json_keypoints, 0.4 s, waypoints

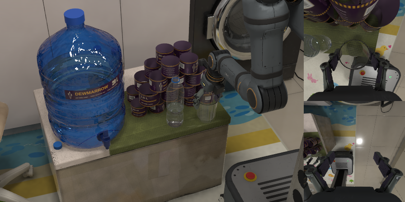R 641 -217 801, 0 0 -100, 0 -100 0, 106. L 363 215 465, 25 5 -97, 18 -98 0, 78. Camera -890 767 1581, 75 -20 -63, -27 -96 -2
{"right": {"points": [641.1, -216.6, 920.7, 640.9, -153.7, 800.7, 640.9, -279.7, 800.8]}, "left": {"points": [333.1, 209.3, 580.8, 372.4, 167.1, 464.8, 354.4, 263.2, 465.0]}}

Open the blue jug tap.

{"right": {"points": [641.0, -215.7, 920.9, 640.9, -152.8, 800.8, 640.9, -278.8, 800.9]}, "left": {"points": [323.9, 212.4, 630.3, 362.2, 174.8, 514.2, 345.6, 261.4, 514.2]}}
